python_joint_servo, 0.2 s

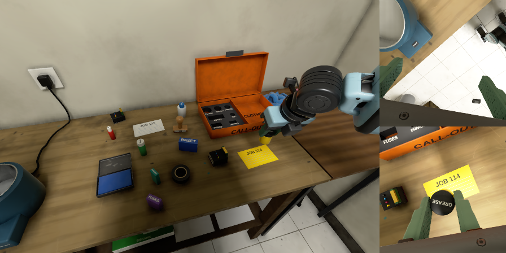R joints 131 62 -107 116 76 -71 57, 528 -309 943, 37 0 -93, -1 -100 -1, 32. L joints 144 83 -93 129 108 -106 -1, 340 379 1052, 0 1 -100, -76 -65 0, 110. Torso joints 404. Base. Head -9 43. Camera 196 -13 1314, 72 -11 -68, -15 -99 0
right.servo_j([2.283, 1.087, -1.862, 2.023, 1.323, -1.231, 0.999])
right.gripper.move(0.032)
left.servo_j([2.517, 1.453, -1.628, 2.258, 1.883, -1.857, -0.010])
left.gripper.move(0.110)
torso.move(0.404)
base.move(0.000, 0.000, 0.000)
head.move(-0.151, 0.751)

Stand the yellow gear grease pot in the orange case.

right.servo_j([2.280, 1.071, -1.862, 2.010, 1.325, -1.232, 1.001])
right.gripper.move(0.029)
left.servo_j([2.509, 1.452, -1.634, 2.243, 1.874, -1.852, -0.026])
base.move(0.011, 0.009, 0.013)
